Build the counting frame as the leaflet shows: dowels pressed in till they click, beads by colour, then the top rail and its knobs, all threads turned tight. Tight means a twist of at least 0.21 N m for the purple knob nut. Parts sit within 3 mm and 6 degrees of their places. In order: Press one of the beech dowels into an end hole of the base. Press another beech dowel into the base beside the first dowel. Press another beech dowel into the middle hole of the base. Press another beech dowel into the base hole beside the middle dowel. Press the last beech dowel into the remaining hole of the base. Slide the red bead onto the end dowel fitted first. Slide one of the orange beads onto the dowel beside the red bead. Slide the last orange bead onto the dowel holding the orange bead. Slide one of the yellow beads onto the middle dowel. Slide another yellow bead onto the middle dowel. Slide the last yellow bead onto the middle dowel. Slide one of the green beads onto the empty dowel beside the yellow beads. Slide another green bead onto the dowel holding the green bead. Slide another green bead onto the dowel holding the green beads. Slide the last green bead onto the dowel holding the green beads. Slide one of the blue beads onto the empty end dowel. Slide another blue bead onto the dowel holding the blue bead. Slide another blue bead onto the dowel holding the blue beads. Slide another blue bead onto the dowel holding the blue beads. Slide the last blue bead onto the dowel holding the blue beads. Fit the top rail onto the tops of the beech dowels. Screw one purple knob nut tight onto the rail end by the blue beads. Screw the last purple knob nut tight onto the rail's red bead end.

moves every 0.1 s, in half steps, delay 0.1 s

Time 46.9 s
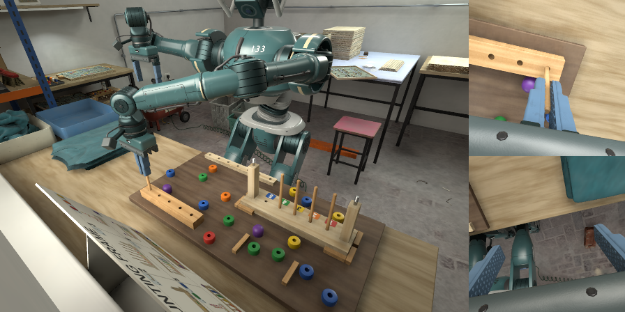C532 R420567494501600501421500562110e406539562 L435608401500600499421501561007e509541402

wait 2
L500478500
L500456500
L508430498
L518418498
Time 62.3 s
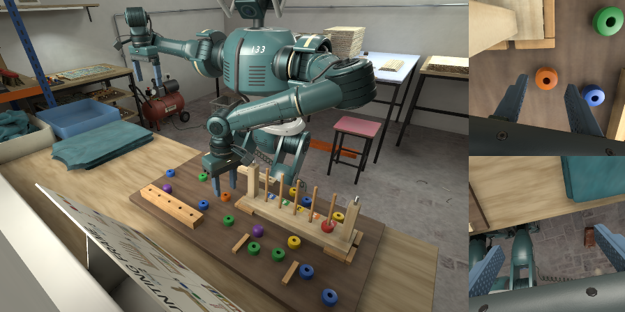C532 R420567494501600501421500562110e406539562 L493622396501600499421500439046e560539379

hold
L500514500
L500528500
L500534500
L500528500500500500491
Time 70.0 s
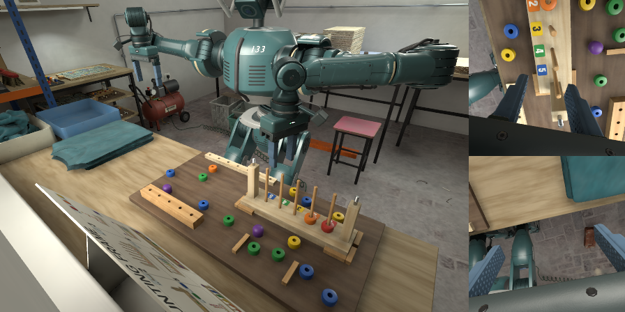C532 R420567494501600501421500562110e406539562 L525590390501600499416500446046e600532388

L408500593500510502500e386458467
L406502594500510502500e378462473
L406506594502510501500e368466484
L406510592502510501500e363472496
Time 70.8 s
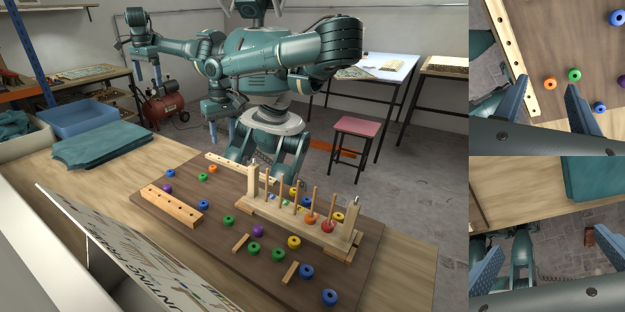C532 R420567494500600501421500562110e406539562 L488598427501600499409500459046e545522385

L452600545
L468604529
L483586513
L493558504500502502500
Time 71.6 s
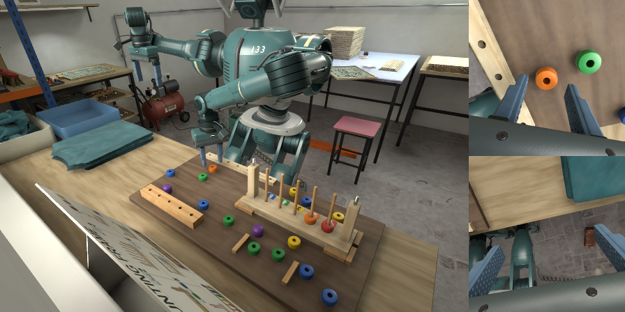C532 R420567494501600501421500562110e406539562 L480622434500600499408500462046e530536387

L498514500
L498528500
L500534500
L500530500500500502491
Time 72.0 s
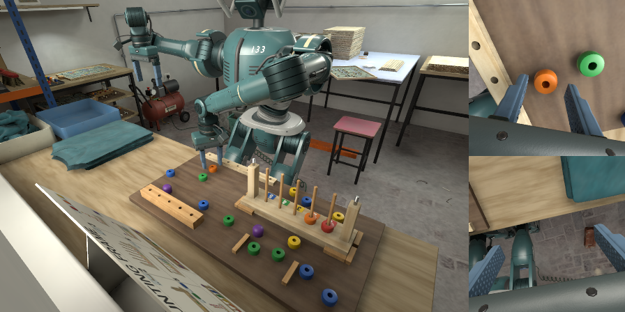C532 R420567494501600501421500562110e406539562 L480627434500600499408500462046e529539387

L500520500
L500510500
L500504500
hold
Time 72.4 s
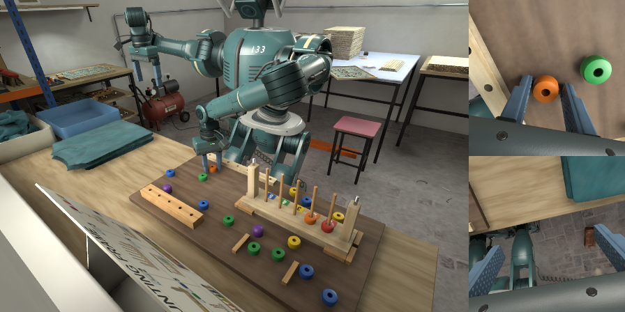C532 R420567494501600501421500562110e406539562 L480629434499600499407499462037e528541387

hold
L500500500500500500488
hold
hold
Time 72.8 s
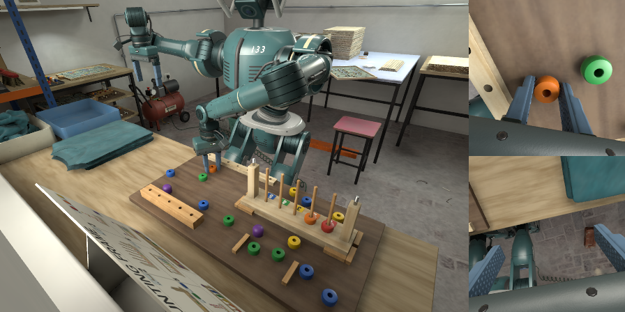C532 R420567494501600501421500562110e406539562 L480630434499600499408499462029e528541387

hold
hold
L500500500500500500495
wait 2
L500482500
L502460500
L509430494e522452497
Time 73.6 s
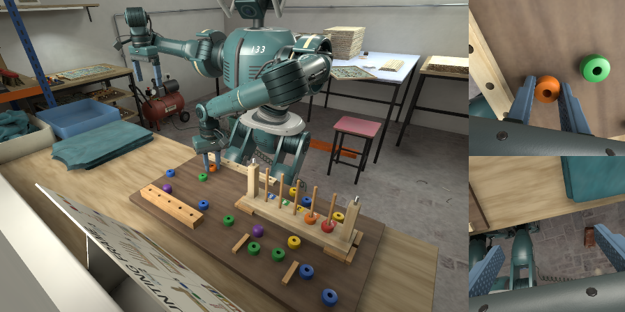C532 R420567494501600501421500562110e406539562 L480627434499600499408499462028e529540387

L517410485e539438492
L529400470
L543402456500500498500
L557416442
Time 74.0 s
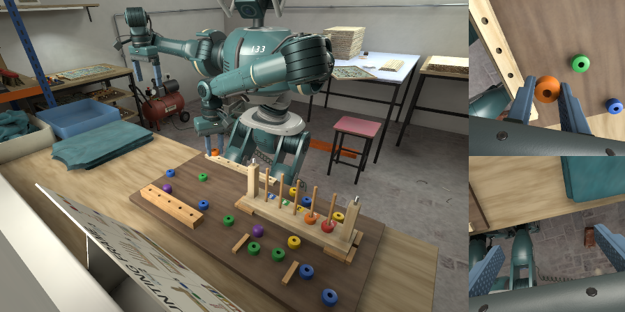C532 R420567494501600501421500562110e406539562 L486605428499600499408499462028e542526384

L569432431
L579448422
L582462417e631498498
L584474415e630508506
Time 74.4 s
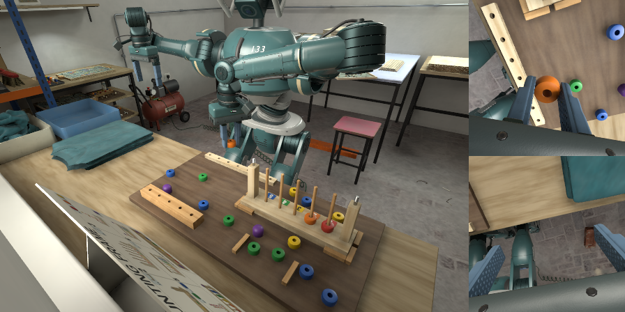C532 R420567494501600501421500562110e406539562 L502593413499600500408499462028e569523382

L586480414e627522513
L587482414e619532521
L587484412e611534530
L587484412e598536535
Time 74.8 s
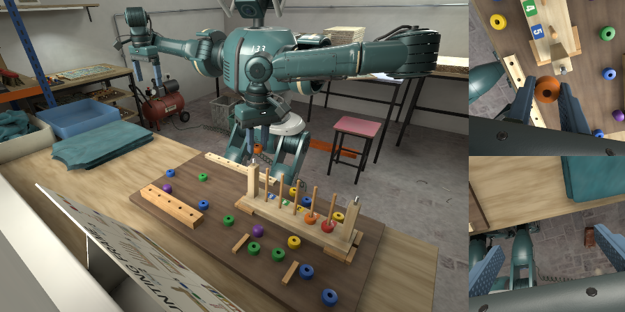C532 R420567494501600501421500562110e406539562 L520589395499600500408499462028e595529387

L587486412e586536538
L586492410
L585500412
L577514421
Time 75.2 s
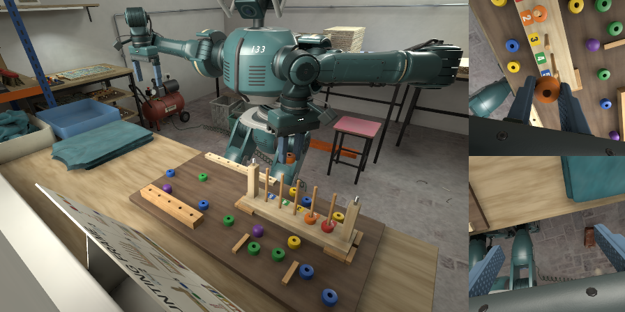C532 R420567494501600501421500562110e406539562 L539587377499600500408499462028e612537395

L564526436
L541534457
L519536479
L508524492
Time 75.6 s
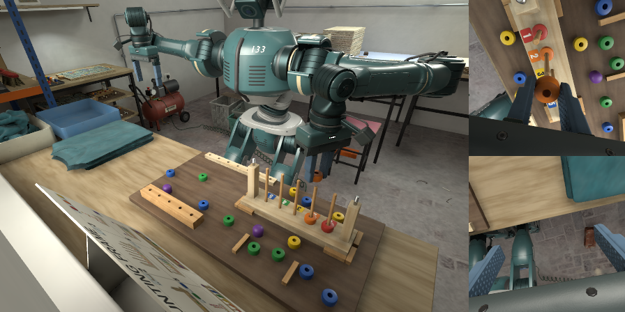C532 R420567494501600501421500562110e406539562 L548593368500600500408500462028e617542398

hold
hold
hold
L498508499
L498516499
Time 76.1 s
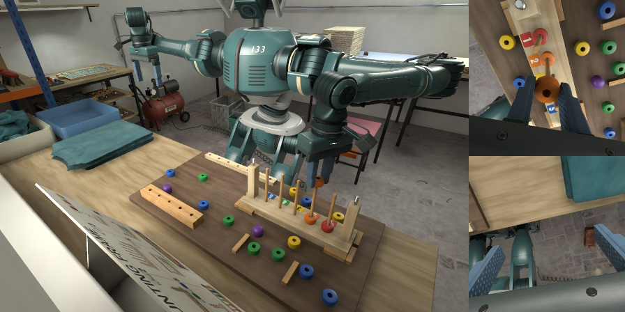C532 R420567494501600501421500562110e406539562 L549594368500600500408500462028e617542398

L500524500
L500530500
L500538500
L500546500
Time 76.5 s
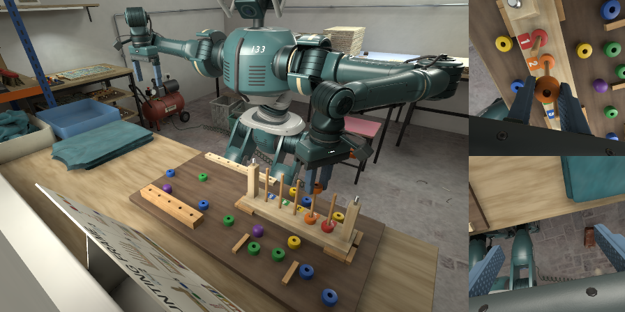C532 R420567494501600501421500562110e406539562 L548601367500600500408500462028e617543398

L500556500
L500562500
L500556500
L500546500500498500511
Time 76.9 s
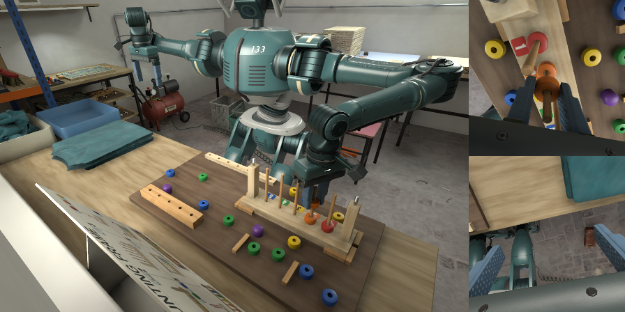C532 R420567494501600501421500562110e406539562 L549613367500600500408500462028e616545397

L500526500
L502508500500500500500
hold
hold
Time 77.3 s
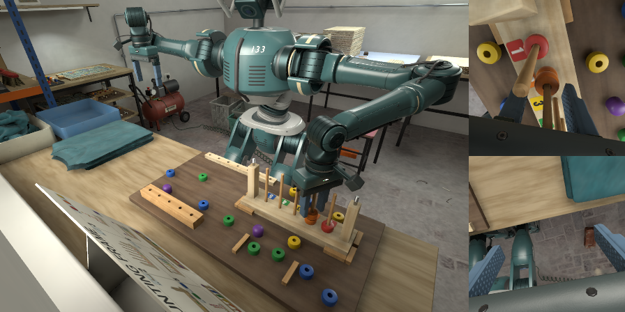C532 R420567494501600501421500562110e406539562 L549617367500600500408500462039e616545397

hold
L500484500500500500507
L500462500
L499432502
L500412508
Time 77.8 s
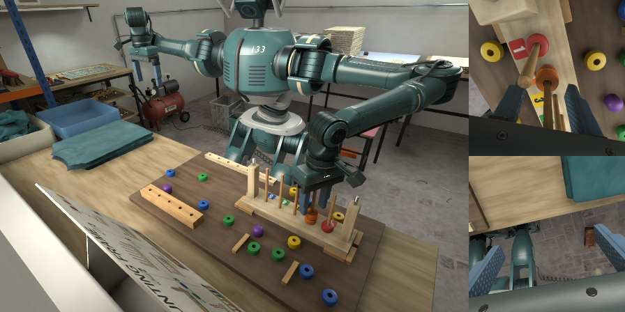C532 R420567494501600501421500562110e406539562 L549611367500600500408500461046e617545398

L499410519e504484509
L498422533
L496452549
L495484563
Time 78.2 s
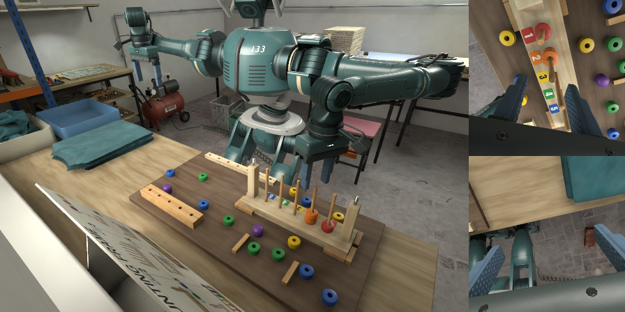C532 R420567494501600501421500562110e406539562 L548593373500600500408500461046e619543400

L494520580
L492548589
L491570587
L491584577
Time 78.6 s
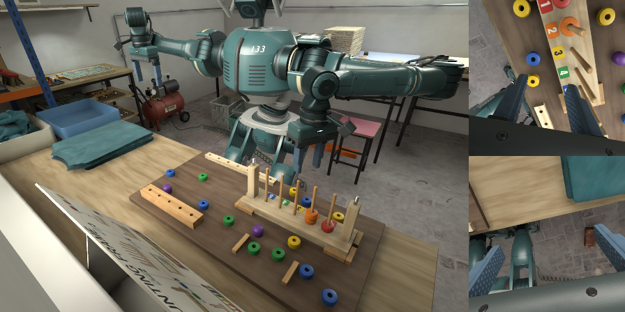C532 R420567494501600501421500562110e406539562 L546599390500600500408500461046e620545401

L494592557
L497590536
L498570517
L498548507
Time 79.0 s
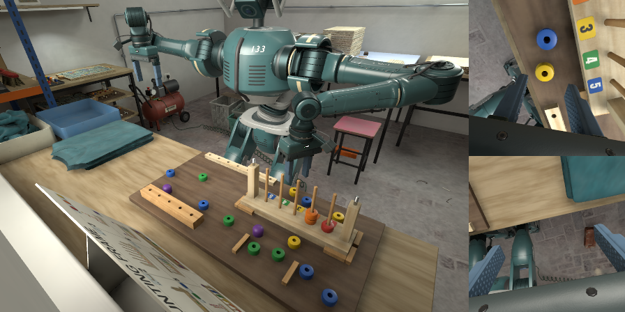C532 R420567494501600501421500562110e406539562 L545618400501600500408501462046e618547399

L499524502
hold
hold
hold
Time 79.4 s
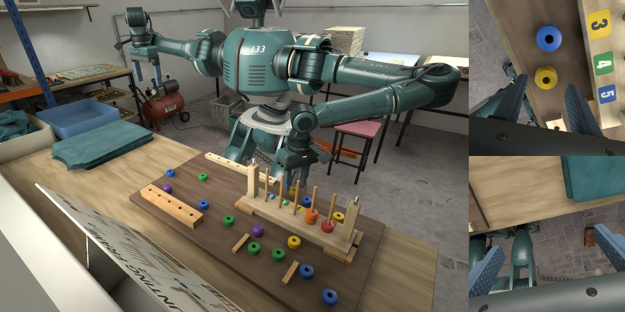C532 R420567494501600501421500562110e406539562 L545622401500600500408500462046e617547398

L501512498
L501526498
L502532500
L502530500500500500491
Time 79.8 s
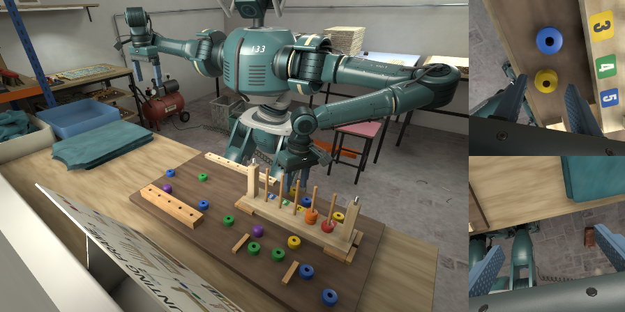C532 R420567494501600501421500562110e406539562 L545626401500600500408500462046e616547397

L500520500
L500510500
hold
hold
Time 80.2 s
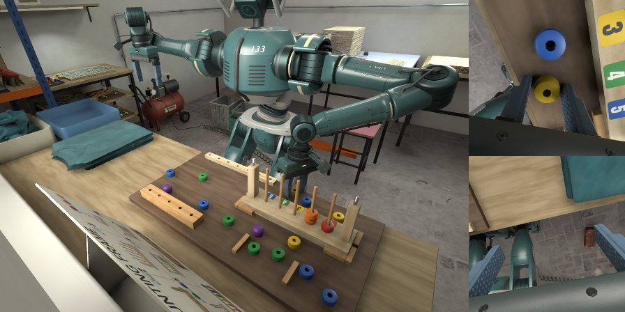C532 R420567494501600501421500562110e406539562 L545630401500600500408500462037e615548397

L500500500500500500488
hold
hold
hold
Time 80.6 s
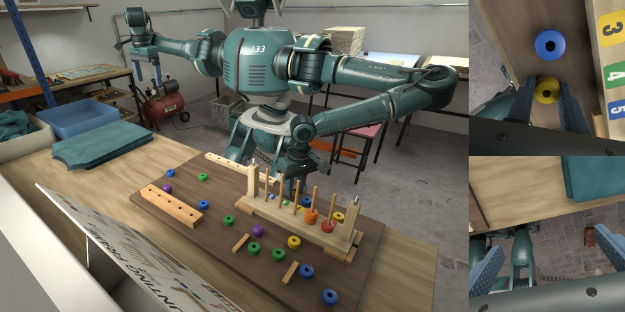C532 R420567494501600501421500562110e406539562 L545630401500600500408500462028e615548397

L500500500500500500496
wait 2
L500482500
L500462498
L497434486
L495414472
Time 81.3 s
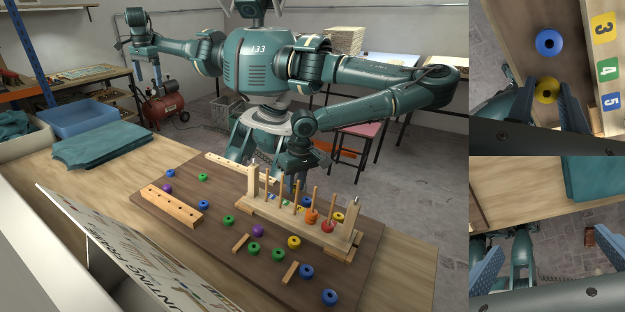C532 R420567494501600501421500562110e406539562 L545624400500600500408500462028e617547398

L490404453
L486404437
L483408426
L482416422
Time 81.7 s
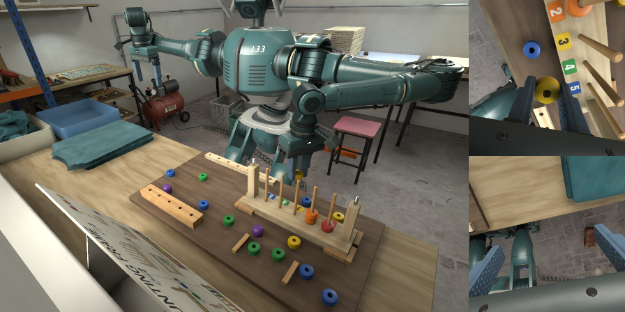C532 R420567494501600501421500562110e406539562 L543602387500600500408500461028e617544398

L484434430
L487458441
L492488461
L495510479
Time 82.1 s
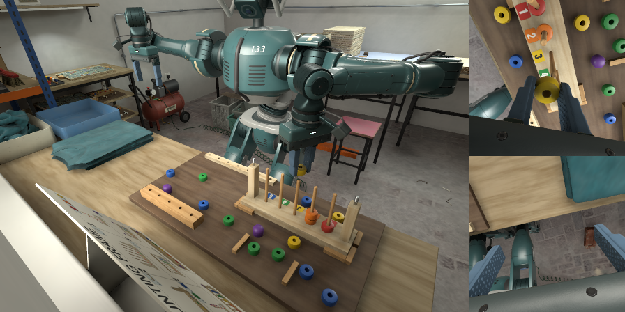C532 R420567494501600501421500562110e406539562 L540592375500600501408500461028e612541394

L498514492
hold
L500500500
hold
hold
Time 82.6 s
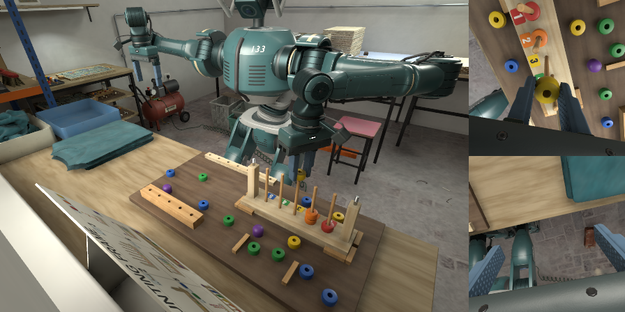C532 R420567494501600501421500562110e406539562 L540594374500600500408500461028e612541394

L500508500
L500518500
L502526500
L500528500
L500536500
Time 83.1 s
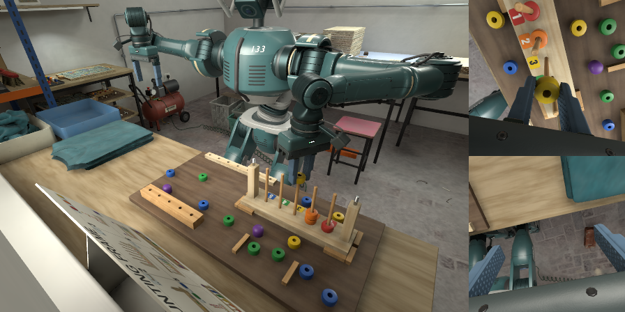C532 R420567494501600501421500562110e406539562 L540598374500600500408500461028e612542394

L500546500
L500558500
L500562500
L500556500
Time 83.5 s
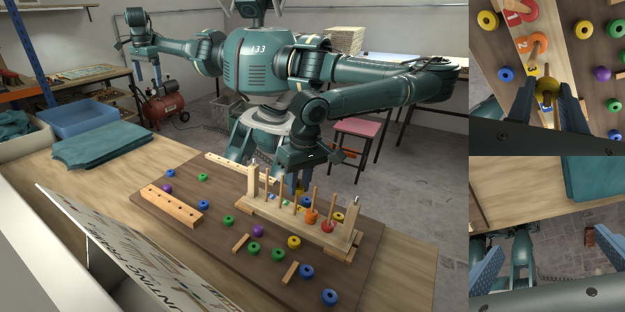C532 R420567494501600501421500562110e406539562 L540608374500600500408500461028e611544393

L500546500500500500511
L500526500
hold
L500500500
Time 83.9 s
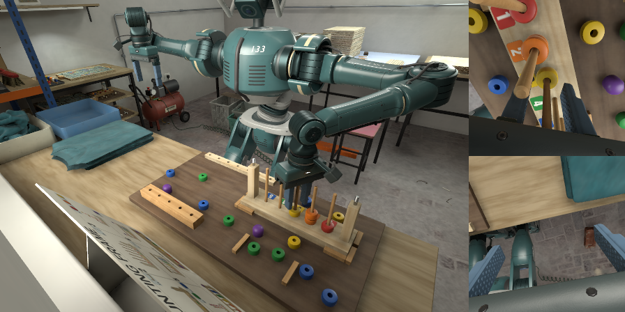C532 R420567494501600501421500562110e406539562 L540616374501600500408501462039e610545393

hold
hold
L500478500500500500507
L502452500
L504418499500502500500
